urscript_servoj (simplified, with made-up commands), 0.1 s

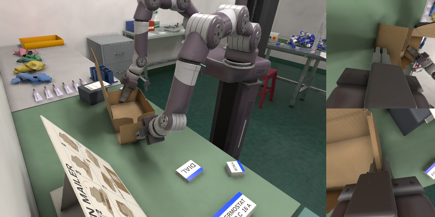R joints -11 48 27 100 12 -23 -2, 499 -126 34, 47 0 -88, 0 -100 0, 13. L joints 26 64 19 79 71 52 -81, 506 222 45, 28 -69 -67, 1 -70 72, 6. Torso joints 743. Base. Camera 678 839 545, -34 -79 -51, -92 38 2
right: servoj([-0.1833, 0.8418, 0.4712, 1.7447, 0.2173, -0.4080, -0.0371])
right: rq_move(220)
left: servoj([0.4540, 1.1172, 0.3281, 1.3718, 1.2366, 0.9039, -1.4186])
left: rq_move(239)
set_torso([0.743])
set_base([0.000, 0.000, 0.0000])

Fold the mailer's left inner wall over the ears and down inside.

right: servoj([-0.1810, 0.8386, 0.4761, 1.7451, 0.1931, -0.4128, -0.0096])
right: rq_move(233)
left: servoj([0.4555, 1.0998, 0.3730, 1.3974, 1.3573, 0.9465, -1.5146])
left: rq_move(131)
set_base([0.000, 0.000, -0.0004])
